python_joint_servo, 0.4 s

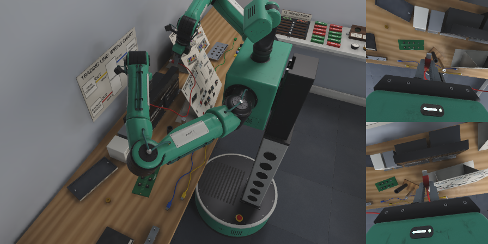R joints 115 22 -88 119 -79 90 -83, 444 -4 416, 26 0 -97, 0 -100 0, 14. L joints 106 64 -80 122 106 -104 60, 458 304 412, 6 -1 -100, 1 -100 1, 14. Torso joints 677. Base. Camera -47 971 1192, 28 -60 -75, -91 -42 -1
right.servo_j([2.015, 0.376, -1.538, 2.070, -1.379, 1.572, -1.447])
right.gripper.move(0.014)
left.servo_j([1.852, 1.125, -1.405, 2.128, 1.857, -1.818, 1.056])
left.gripper.move(0.014)
torso.move(0.677)
base.move(0.000, 0.000, 0.000)

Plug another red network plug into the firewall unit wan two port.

right.servo_j([2.015, 0.380, -1.537, 2.074, -1.378, 1.571, -1.447])
right.gripper.move(0.000)
left.servo_j([1.854, 1.122, -1.404, 2.130, 1.858, -1.819, 1.060])
left.gripper.move(0.000)
base.move(0.012, 0.033, 0.000)
